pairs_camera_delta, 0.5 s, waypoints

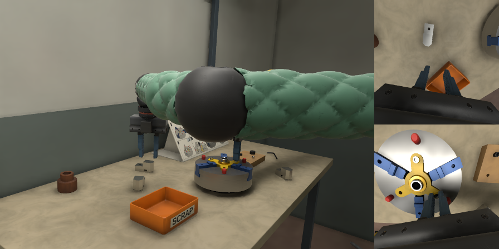R 181 118 1142, -5 98 21, 34 -18 92, 12. L -122 92 982, -4 98 21, 99 6 -10, 35. Base. Camera 451, 5 -98 -21

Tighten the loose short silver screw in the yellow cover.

R: position x=+0 y=+0 z=+1 rotation rx=-3.0 ry=+61.1 rz=+12.8 grip=-11 | L: position x=+0 y=+0 z=+0
